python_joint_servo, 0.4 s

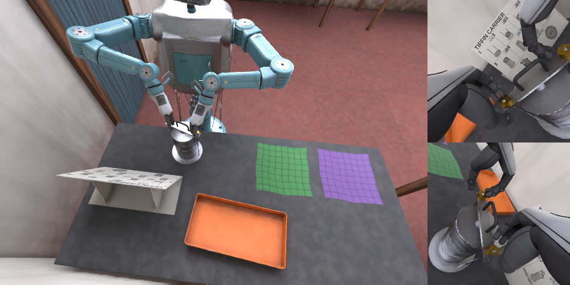R joints 111 35 -108 121 61 -57 68, 454 -64 240, 0 0 -100, 87 49 0, 33, tips 16 23 124, 21 71 125, 4 72 126. L joints 94 35 -89 115 56 -73 65, 493 75 242, 0 0 -100, -95 32 0, 34, tips 15 -23 124, 22 -71 126, 4 -71 125. Torso joints 341. Base. Camera 988 185 965, -51 -4 -86, -10 99 2
right.servo_j([1.938, 0.619, -1.886, 2.117, 1.066, -0.998, 1.187])
right.gripper.move(0.033)
right.move_thumb(0.016, 0.023, 0.124)
right.move_index(0.021, 0.071, 0.125)
right.move_middle(0.004, 0.072, 0.126)
left.servo_j([1.647, 0.619, -1.553, 2.000, 0.974, -1.278, 1.140])
left.gripper.move(0.034)
left.move_thumb(0.015, -0.023, 0.124)
left.move_index(0.022, -0.071, 0.126)
left.move_middle(0.004, -0.071, 0.125)
torso.move(0.341)
base.move(0.000, 0.000, 0.000)

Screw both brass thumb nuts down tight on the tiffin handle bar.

right.servo_j([1.948, 0.621, -1.905, 2.109, 1.077, -0.965, 1.158])
right.gripper.move(0.034)
right.move_thumb(0.015, 0.023, 0.124)
left.servo_j([1.644, 0.614, -1.555, 1.999, 0.966, -1.293, 1.163])
left.move_thumb(0.014, -0.023, 0.124)
left.move_index(0.021, -0.072, 0.126)
torso.move(0.342)
